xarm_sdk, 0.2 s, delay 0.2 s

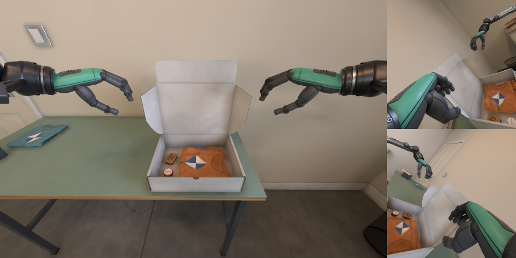R 548 -218 286, 37 44 -82, 45 69 57, 40, tips 15 20 124, 21 74 125, 4 75 125, -12 75 121, -28 77 109. L 550 206 285, 34 -45 -82, -44 70 -56, 40, tips 15 -19 125, 21 -74 126, 4 -74 126, -13 -75 121, -27 -77 109. Base. Head 0 22. Camera 186 0 442, 83 0 -56, 0 -100 0
right.set_servo_cartesian([547.6, -217.8, 285.8, 145.5, 3.1, 144.5])
right.set_gripper_position(356)
right.move_thumb(14.9, 19.5, 124.2)
right.move_index(20.8, 74.4, 124.9)
right.move_middle(4.0, 74.9, 124.8)
right.move_ring(-12.2, 75.0, 121.5)
right.move_little(-27.9, 77.4, 108.8)
left.set_servo_cartesian([549.9, 205.5, 284.7, -145.6, 2.0, -146.2])
left.set_gripper_position(355)
left.move_thumb(15.2, -19.3, 124.6)
left.move_index(21.3, -74.5, 125.7)
left.move_middle(4.2, -74.2, 125.6)
left.move_ring(-12.7, -74.7, 121.4)
left.move_little(-27.3, -76.9, 108.9)
base.move(0.0, 0.0, 0.0)
head.move(0.1, 21.9)

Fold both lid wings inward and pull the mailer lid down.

right.set_servo_cartesian([554.2, -225.8, 292.7, 147.4, 13.6, 157.3])
right.set_gripper_position(353)
right.move_thumb(15.1, 19.5, 124.2)
right.move_index(20.8, 73.8, 125.4)
right.move_middle(3.9, 75.3, 124.9)
right.move_ring(-13.0, 74.5, 121.4)
right.move_little(-27.9, 77.2, 108.8)
left.set_servo_cartesian([556.1, 213.0, 291.4, -147.2, 12.6, -158.7])
left.set_gripper_position(353)
left.move_thumb(15.3, -19.0, 124.7)
left.move_index(21.3, -74.8, 125.8)
left.move_middle(4.2, -74.2, 125.1)
left.move_ring(-12.7, -74.6, 121.4)
left.move_little(-27.3, -76.8, 108.9)
base.move(0.0, -0.1, 0.0)
head.move(-0.1, 22.0)
